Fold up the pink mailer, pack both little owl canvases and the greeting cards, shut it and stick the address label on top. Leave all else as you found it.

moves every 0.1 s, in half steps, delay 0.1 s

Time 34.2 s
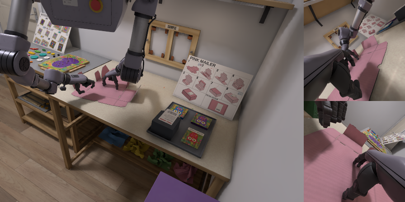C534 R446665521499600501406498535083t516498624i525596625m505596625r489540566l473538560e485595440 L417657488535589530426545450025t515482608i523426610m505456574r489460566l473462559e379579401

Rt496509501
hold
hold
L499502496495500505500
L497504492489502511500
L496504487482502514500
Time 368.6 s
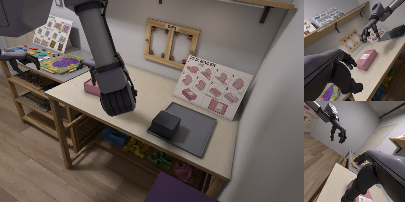C534 R428615457465591524425458551096t515488623i526606624m505606625r489540566l473538560e483578359 L359615454534591526429542444052t515486625i523420626m505419626r489460566l473462560e310578354

done
